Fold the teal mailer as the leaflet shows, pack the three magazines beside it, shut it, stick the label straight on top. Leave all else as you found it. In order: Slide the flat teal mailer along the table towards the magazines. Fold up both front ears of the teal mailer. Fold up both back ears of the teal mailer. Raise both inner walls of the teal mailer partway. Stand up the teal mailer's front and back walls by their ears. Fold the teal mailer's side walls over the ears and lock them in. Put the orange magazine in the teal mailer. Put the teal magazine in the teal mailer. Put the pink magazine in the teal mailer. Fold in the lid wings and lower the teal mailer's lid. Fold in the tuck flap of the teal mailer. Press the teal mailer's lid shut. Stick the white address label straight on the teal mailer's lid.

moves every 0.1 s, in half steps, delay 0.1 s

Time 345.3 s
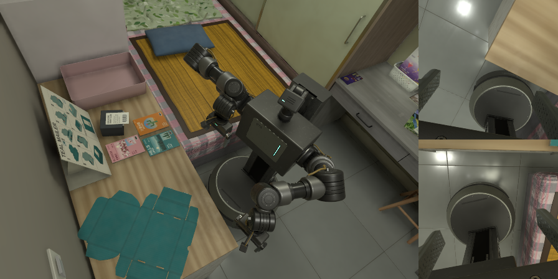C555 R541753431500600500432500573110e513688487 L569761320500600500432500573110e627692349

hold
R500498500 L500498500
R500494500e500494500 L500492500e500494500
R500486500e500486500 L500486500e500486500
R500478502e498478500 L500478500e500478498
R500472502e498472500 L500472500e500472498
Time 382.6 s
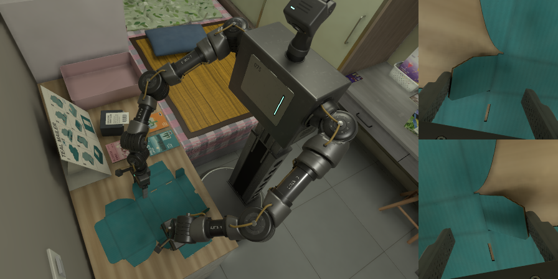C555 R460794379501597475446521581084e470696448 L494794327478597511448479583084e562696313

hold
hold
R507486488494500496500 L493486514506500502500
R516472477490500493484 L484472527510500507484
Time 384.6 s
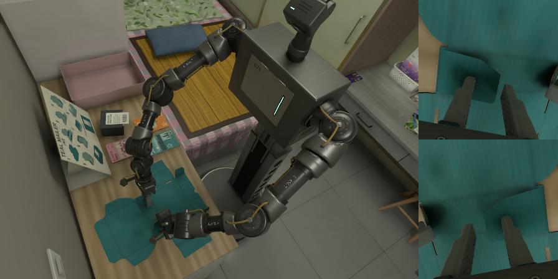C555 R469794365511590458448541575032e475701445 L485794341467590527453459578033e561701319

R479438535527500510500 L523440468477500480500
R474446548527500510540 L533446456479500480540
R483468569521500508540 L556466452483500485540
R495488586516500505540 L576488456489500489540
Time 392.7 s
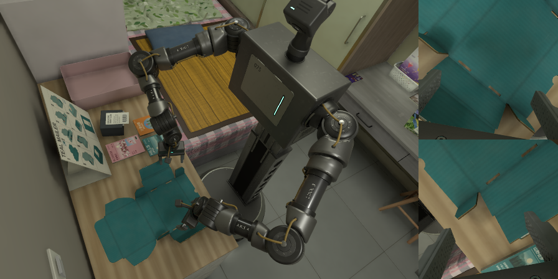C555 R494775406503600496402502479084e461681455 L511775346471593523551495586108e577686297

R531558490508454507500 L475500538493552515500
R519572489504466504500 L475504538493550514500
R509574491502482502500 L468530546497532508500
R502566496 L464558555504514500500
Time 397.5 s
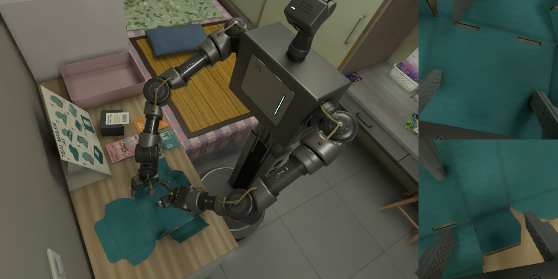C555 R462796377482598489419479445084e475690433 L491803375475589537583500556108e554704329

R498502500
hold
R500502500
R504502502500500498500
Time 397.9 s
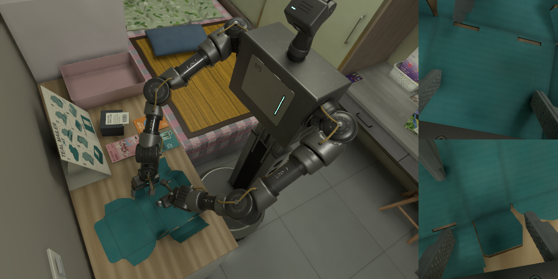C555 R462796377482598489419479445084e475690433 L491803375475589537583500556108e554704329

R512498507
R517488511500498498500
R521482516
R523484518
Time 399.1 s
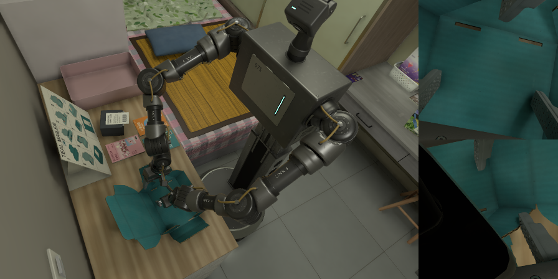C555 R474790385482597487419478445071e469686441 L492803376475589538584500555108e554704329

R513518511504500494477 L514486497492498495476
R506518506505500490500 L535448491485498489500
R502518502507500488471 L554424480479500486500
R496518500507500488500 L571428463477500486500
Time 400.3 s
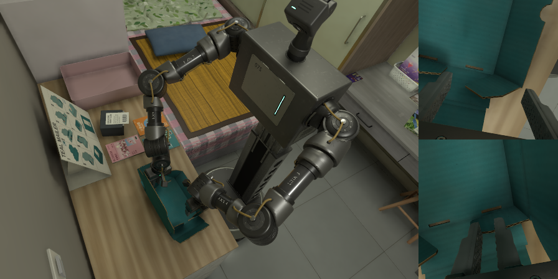C555 R476791386488599492418486444016e470687440 L524784354498600503583501556084e559686310

hold
L500502500
hold
hold
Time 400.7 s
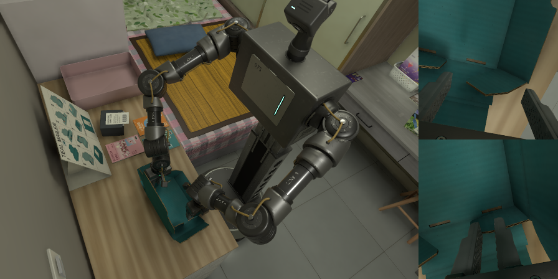C555 R476791386488599492418486444016e470687440 L525787353499600500583501556084e559688311

hold
L496502498
L494504498
hold
hold
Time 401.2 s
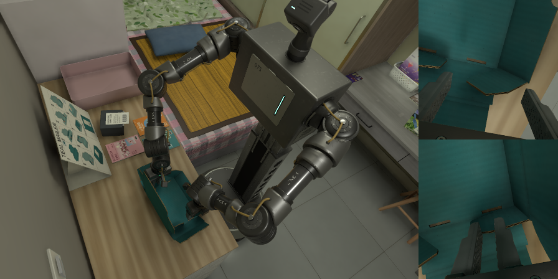C555 R476791386488599492418486444016e470687440 L525787352499600500583501556084e559688311

hold
L483504489500500498500
L469506480500502498500
L466506477e485490509
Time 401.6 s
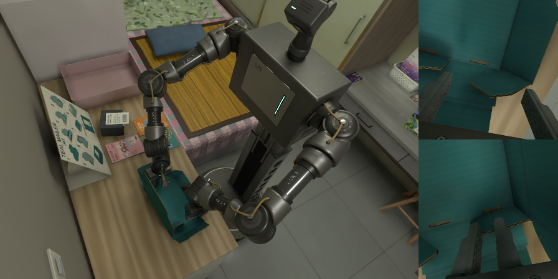C555 R476791386488599492418486444016e470687440 L523787351500600500583500556084e558688312

L471506484
L473510484
L471514482500500500496
L473518482
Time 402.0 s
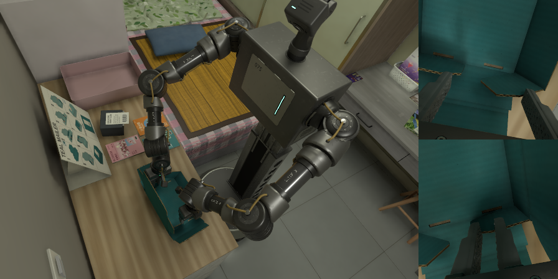C555 R476791386488599492418486444017e470687440 L518788348501600501583499555084e556686313

L475522482498500502492
L479524486
L483526489
L488526493
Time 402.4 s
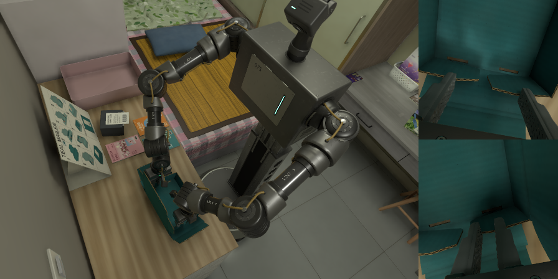C555 R476791386488599492418486444016e470687440 L513790345501600501583499555075e554686316

L494528496
L500526500
R494508502500502498500 L500528500
R484482505498512494500
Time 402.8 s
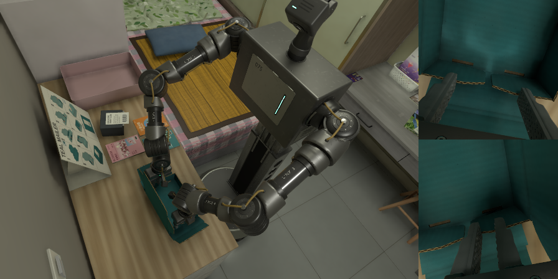C555 R476791386488599491418485444017e470687440 L512791344501600500583499555073e553687317

R473454508495524490539
R469442514489540485500 L502528500
R474454522487550481500
R477464532485556481500e466488580
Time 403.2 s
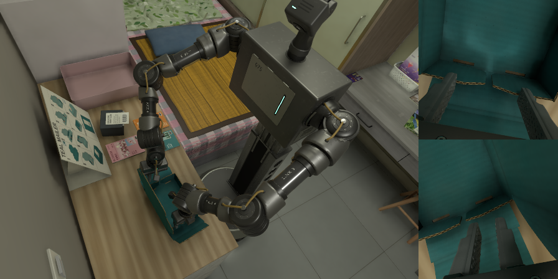C555 R472783389493599488408489463026e465683446 L511791344500600500583500555074e553687317

R481470539485556481500
R482476547483558481500
R484486553484556479500
R484494557486556479500
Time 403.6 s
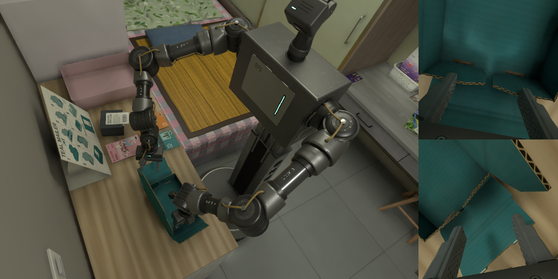C555 R469776398500598478400500503056e458682464 L511791344500600499583501555074e553687316

R482502557485556481500
R482508555485556481500
R480514553483556481500e512514599
R482518551483556481500
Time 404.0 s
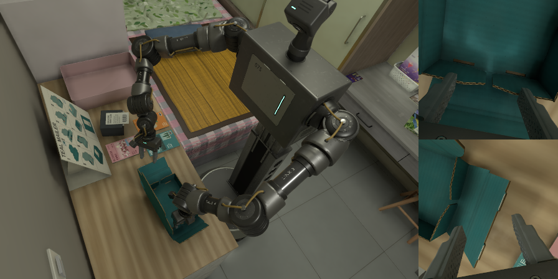C555 R466776410502595467410516541056e458686486 L511791344500600499583501555074e553687316

R482526549483556481500
R487534543485556481500
R491546535485552483500
R496570520491534489500
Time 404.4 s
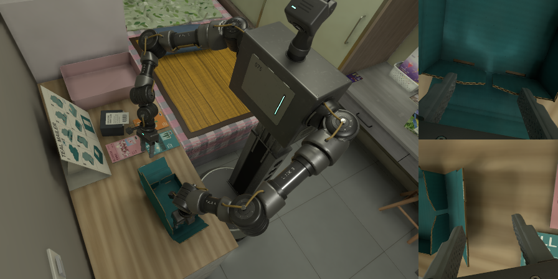C555 R463781420499590457436533570056e462690503 L511791344500600499583501555074e553687316

R499588508e522544496
R500564498
R498528498
hold
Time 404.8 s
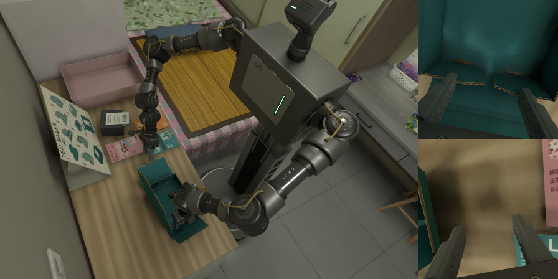C555 R463794422498589454445537575056e467698506 L511791344500600499583501555074e553687317

hold
hold
hold
hold
R492504493
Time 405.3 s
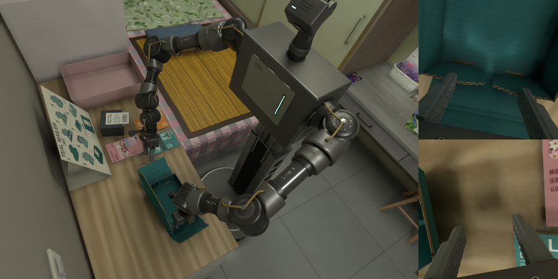C555 R463795422498589454445537575056e467698506 L511791344500600499583501555074e553687317

hold
R492504493
R496504496500500498500
hold
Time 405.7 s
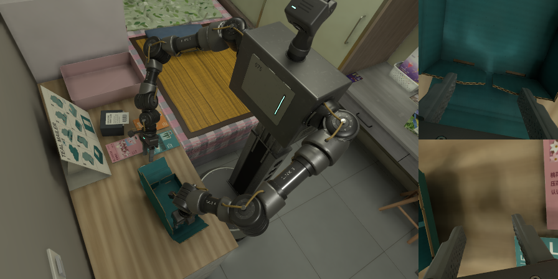C555 R463795422498589454445537575056e467698505 L511791344500600499583501555074e553687317

hold
R507496486500500500508
R518488475500500500514
R525474464
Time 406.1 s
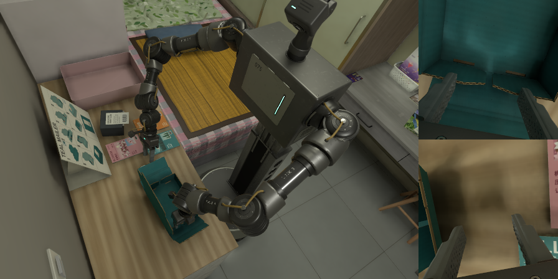C555 R464794420498589454445537574056e467698505 L511791344500600499583501555074e553687317

R527464460
R532460454
R534462448
R539470441e490500453
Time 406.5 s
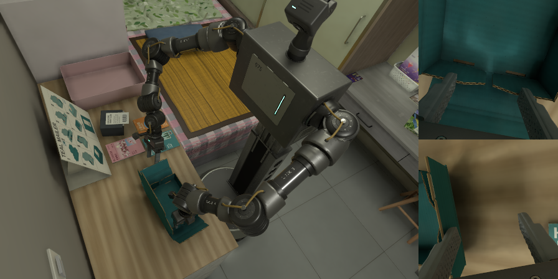C555 R471786412498589454445537575070e466698501 L511791344500600499583501555074e553687317

R541482437
R543496437
R541508441
R536522449
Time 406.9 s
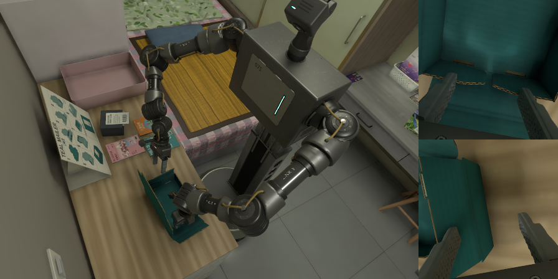C555 R480783401498589454445537575070e465699491 L511791344500600499583501555074e553687316

R529530458502500500488
R525536462504500500500
R523538466508500503480e514520449
R516538473513502509500e513514439
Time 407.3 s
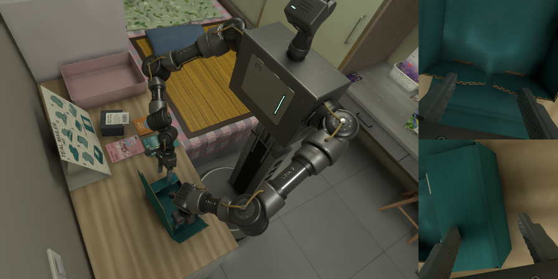C555 R486788393497590456445536575061e468705482 L511791344500600499583501555074e553687316

R507538485521502514492
R500534494527504516500
R496532500529504516493
R494530504527504516500
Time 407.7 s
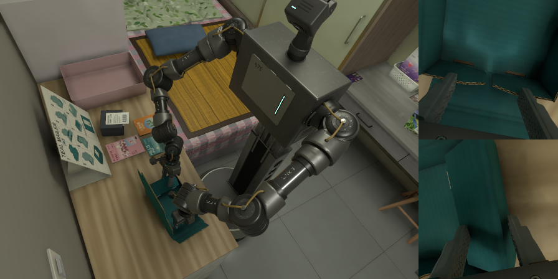C555 R488795390487594469444519581041e471707468 L511791344500600499583501555074e553687316

R494530504523504514490
R492526505519504511492
R494520504515502507491
R491514507
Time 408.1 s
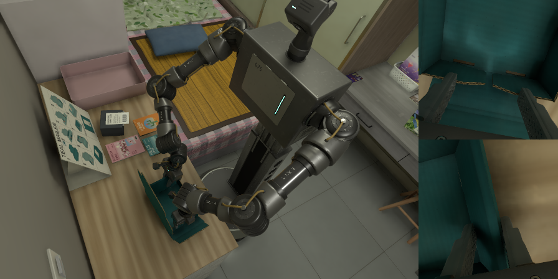C555 R488799392477596483445501584030e476709457 L511791344500600499583501555074e553687317

R489508509504500500494
R487502507
R489498507498500498490
R490496505498500498474
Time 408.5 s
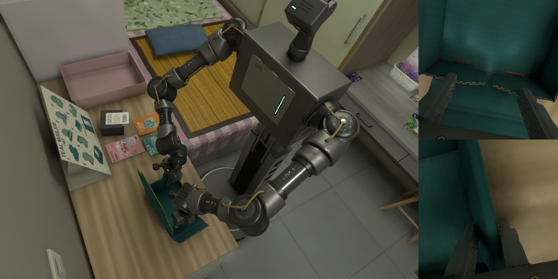C555 R487799393477596485445500583026e477710456 L511791344500600500583501555074e553687316

R492498505500500500500
R492500501
R496498494
hold
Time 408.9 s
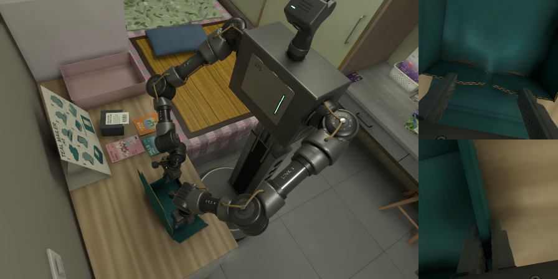C555 R486798394477596485445500584009e476709458 L511791344500600499583501555074e553687316

hold
hold
R496506494 L499498488506488498500
R496510494 L496470478510474501482
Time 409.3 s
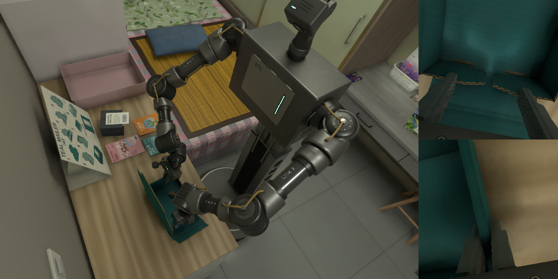C555 R486798394477596485445500583009e476709457 L511791344500600500583500556075e553687316

L496454468514458505500
L504452468515450507500
L513458465517444507500e563486439
L515464461517442507500e569488441
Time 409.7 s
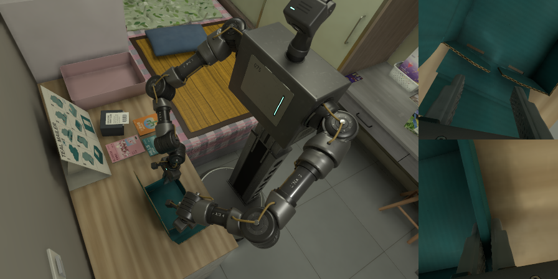C555 R486799393477596485445500584009e476709457 L511782338495599509563497578056e561685308

L519472455519442508500
L528482454519442508500
L536490455519442509500
L540496455517442507500
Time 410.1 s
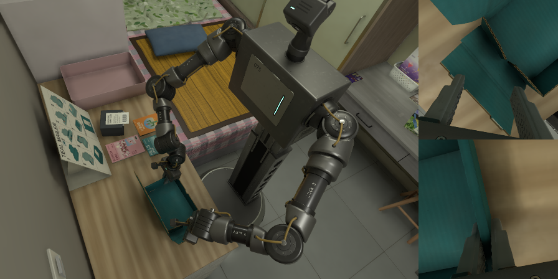C555 R486799393477596485445500583009e476709457 L516777329484597517527488596056e576684296

L539504457517442507500
L539510461517444507500
L543516463517442509500e594514479
L541520465517442509500
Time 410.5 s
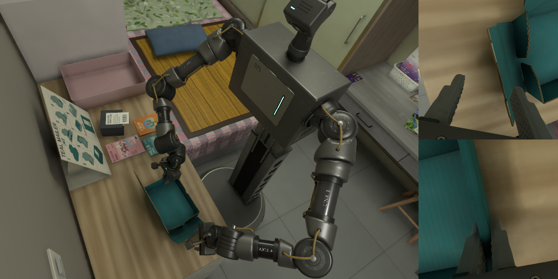C555 R486799393477596485445500584009e476709457 L525777320471594519488476596056e596687290

L536532473517444509500
L532544480517448507500
L523570490512466505500
L510584495
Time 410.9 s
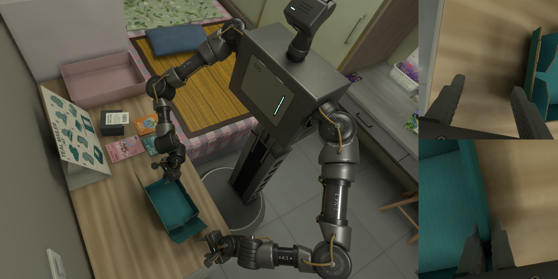C555 R486799393477596485445500584009e476709457 L532785315458589517455464581056e612691289

L502562502
L500526502
hold
hold
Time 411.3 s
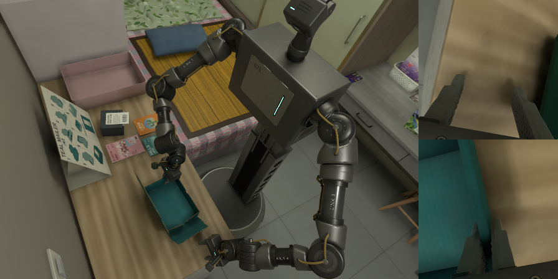C555 R486799393477596485445500583009e476709457 L533795315457589516453463580056e613698292

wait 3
L500500500
hold
L500500500
hold
hold
L491494511500500500508
R500506502 L482486523500500500514
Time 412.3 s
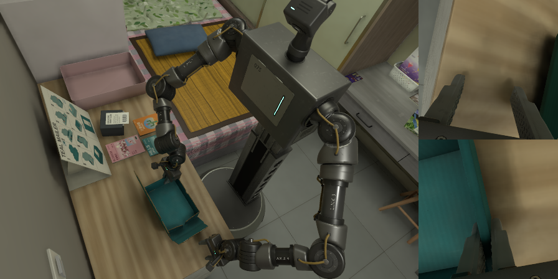C555 R486799393477596485445500583009e476710457 L533795315458589516453463580056e614698292

L477474534
L477464542e478488496
L474458550e474490498
L470458556e468494502
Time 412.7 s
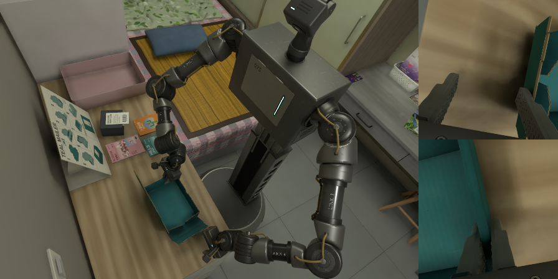C555 R486799393477596485445500583009e476710457 L529789322457589516453463580070e611697292

L465468562
L463478565
L465494568
L467506564
